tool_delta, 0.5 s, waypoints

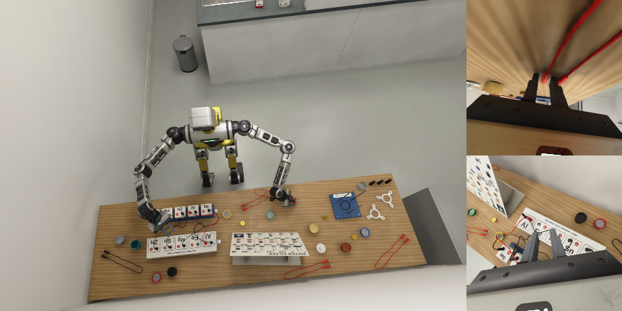R -412 1381 185, 44 79 -43, -70 0 -72, 23. L 319 1671 410, 63 76 -13, 21 -1 98, 23. Base. Camera 2467, -5 91 42, 100 5 0

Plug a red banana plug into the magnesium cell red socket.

L500500500500500500477 B500500500
